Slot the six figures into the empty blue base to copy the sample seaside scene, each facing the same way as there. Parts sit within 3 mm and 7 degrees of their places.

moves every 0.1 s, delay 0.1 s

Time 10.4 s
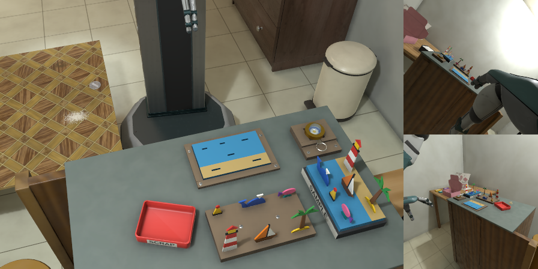C550 R494673496512588455512453412096t515488623i521606624m504606625e492577482

hold
Rm500498500
Ri498500500m500481499
Ri496500500m500456485
Ri495500500m501444462
Rm502457456
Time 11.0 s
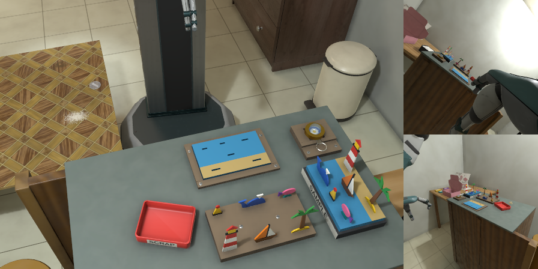C550 R494673496512588455512453412087t515488623i519605624m504574619e492577482

Ri498500500m502480467
hold
Rm501498493
Rm500500495
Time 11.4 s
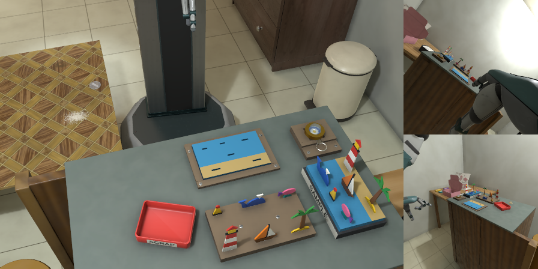C550 R494673496512588455512453412071t515488623i516605624m506543578e492577482

B502500506
B508500521
B515501540
B520501553
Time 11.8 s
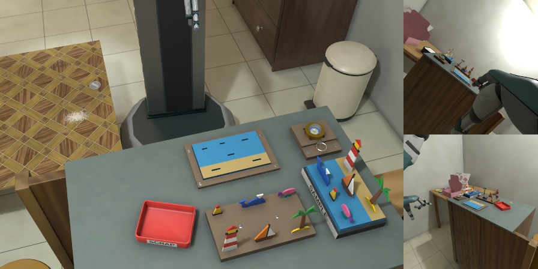C550 R497673495513588455515453413072t515488623i516605624m506544574e494577481

B521501555
R501500500 B518501548
B512500533
hold
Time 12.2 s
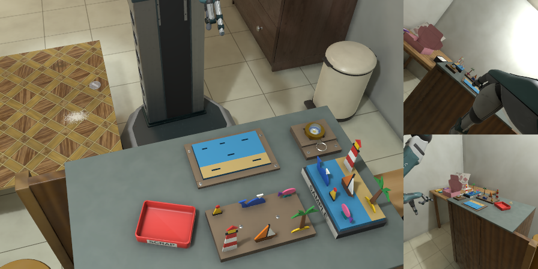C550 R512673491520588458529453416072t515488623i516605624m506544574e511577478

R498499501 B503500501
B503500499
hold
R501501499
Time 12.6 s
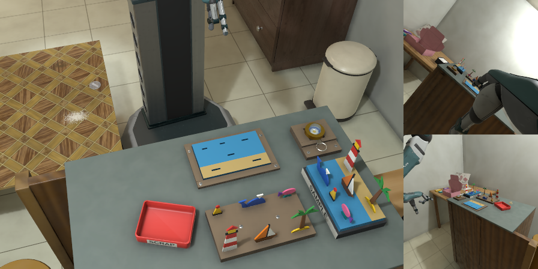C550 R513673490520588458529453417072t515488623i516605624m506544574e514577477

B501500499
B503500500
B504500500
B504500500
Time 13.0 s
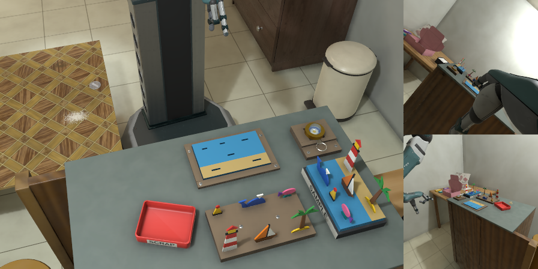C550 R513673490520588458529453417072t515488623i516605624m506544574e514577476

B505500500
B506500500
B507500500
B507500500
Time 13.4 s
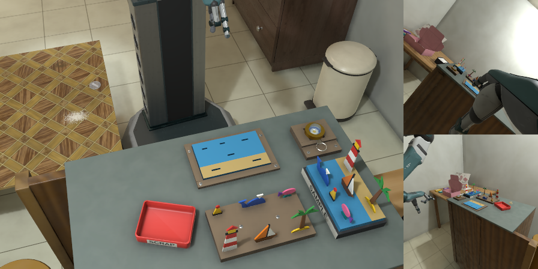C550 R514673487520588458529453417072t515488623i516605624m506544574e515577474

B508500500
B509500500
B510500500
B510500500
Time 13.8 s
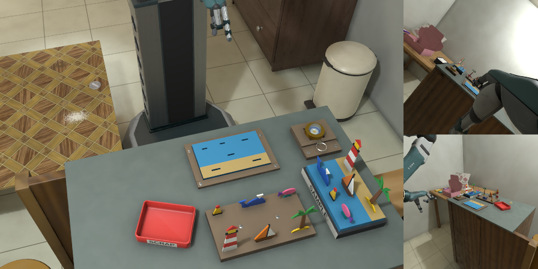C550 R515673484520588458529453417072t515488623i516605624m506544574e516577471

B510500500
B511500500
B511500500
B511500500
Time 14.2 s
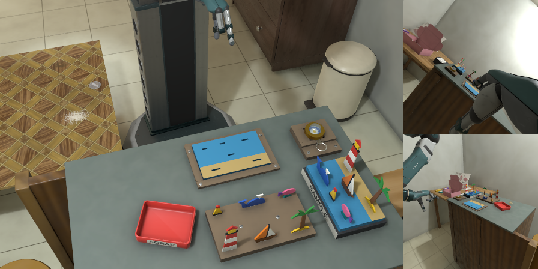C550 R516673480520588458529453417072t515488623i516605624m506544574e517577467

B511500500
B511500500
B511500500
B511500500
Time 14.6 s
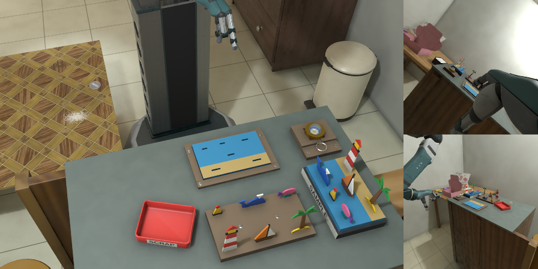C550 R518673476520588458529453417072t515488623i516605624m506544574e519577462

B511500500
B510500500
B510500500
B510500500
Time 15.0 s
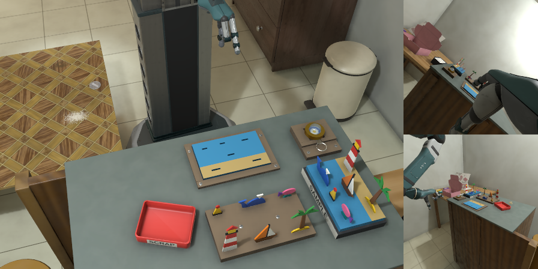C550 R520673471520588458529453416072t515488623i516605624m506544574e520577458

B509500500
B508500500
B507500500
B507500500
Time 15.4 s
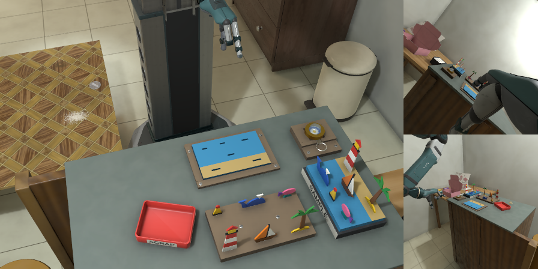C550 R521673468520588458529453416072t515488623i516605624m506544574e522577455

B506500500
B505500500
B504500500
B503500500
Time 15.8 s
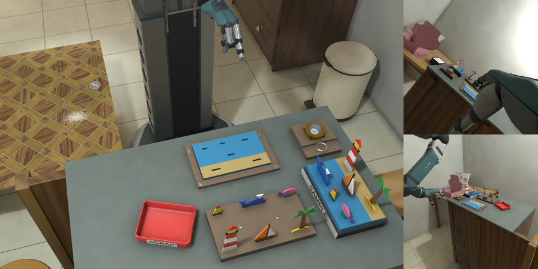C550 R522673466520588458529453416072t515488623i516605624m506544574e522577452

hold
B501500500
hold
hold
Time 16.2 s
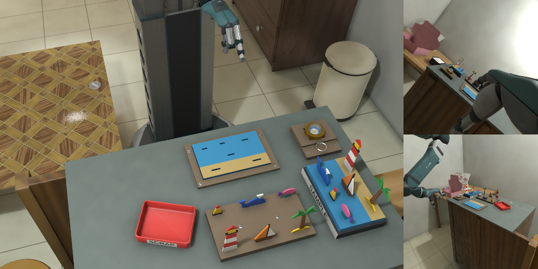C550 R522673465520588458529453417072t515488623i516605624m506544574e523577451

hold
hold
hold
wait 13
R503496490501500500500t500510501i499490501
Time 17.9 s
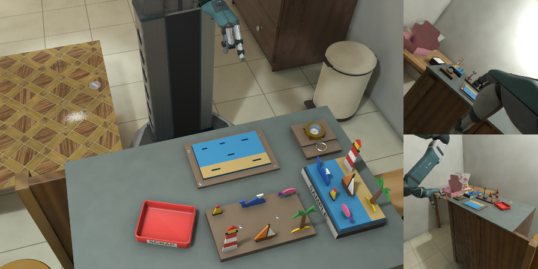C550 R522673465520588458529453417072t515488623i516605624m506544574e523577451

R506493478502501501500t500512501i499489501
R509493468502501502500t500513501i500487501
R510495462503501502500t500512500i500487500
R512497455504501503500t500513500i500487500
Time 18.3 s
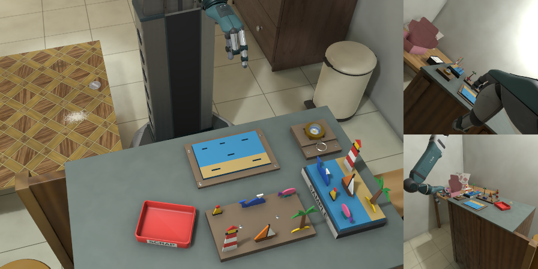C550 R525671455518590460529456415053t515500624i515592625m506544574e522567450

R514498449505501503500t500513500i500488500
R515498447506501503500t500512500i500488500
R515498446507501504500t500511500i500488500
R515499446507500504500t500509500i500488500
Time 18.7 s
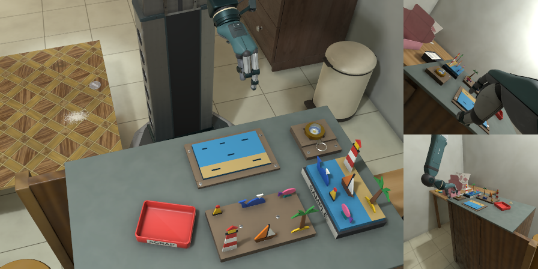C550 R530670434514593467529464412030t515515624i515577625m506544574e520549450

R515500447507500504500t500509500i500488500
R514500447508500504500t500509500i500493500
R514500447508500504500t500510500i500495500
R514501447507500504500t500503499i500495499
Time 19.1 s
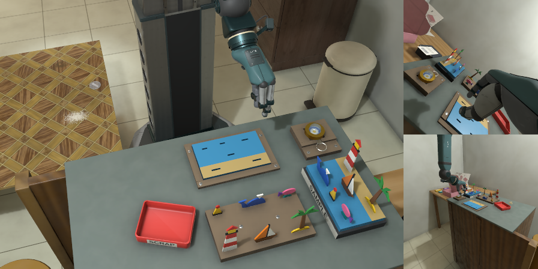C550 R536671412509597477531475408013t515526625i515565625m506543574e518539452

R514501447507500504500t501514496i502482495m500500498
R514502448507500503500t500504499i500495499m500501500
R514503449506500503500t501515496i502488496m500500498
R513503453505500503500t500497501i499505501m500500501
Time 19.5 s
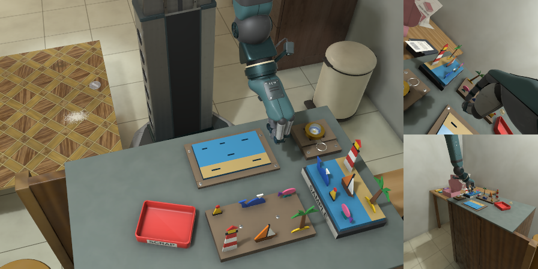C550 R542671390504599487532486406000t516536623i517554623m506544573e518540452

R511503459504500502500t500495502i499508502
R509504467502500501500t499493503
R507504474501500501500i499506502
R505505481501500501500
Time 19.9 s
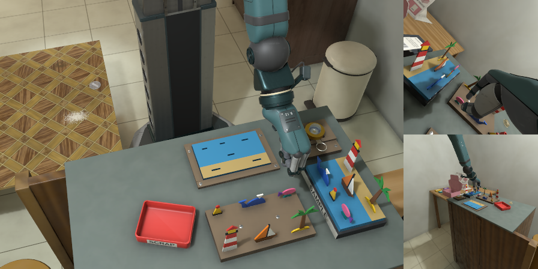C550 R547673374501600492533492406005t515532624i516560625m506544574e518548450

R503506486
R502504492500500500500
hold
hold
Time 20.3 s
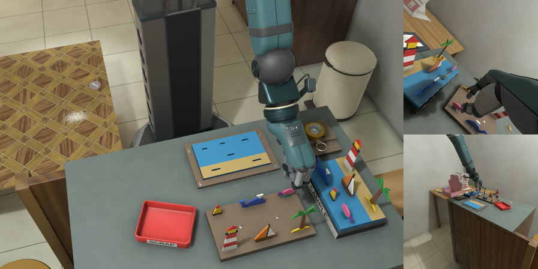C550 R548675369500600494533494406006t515532625i516561625m506544574e518554449

hold
hold
hold
Re500501500
Re500500501
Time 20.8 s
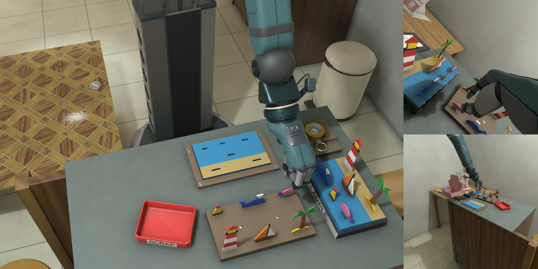C550 R548675369501600493533494406006t515532625i516561625m506544574e518554449

Re500501501
Re499501501
Re499501502
Re499501502
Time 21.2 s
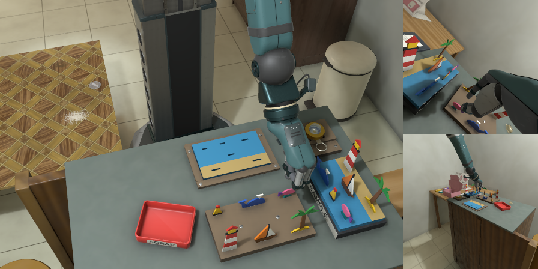C550 R548675369501600493533493406006t515532625i516561625m506544574e518554449

R500499500e499501503
Re499502503
Re499503504
Re499503504
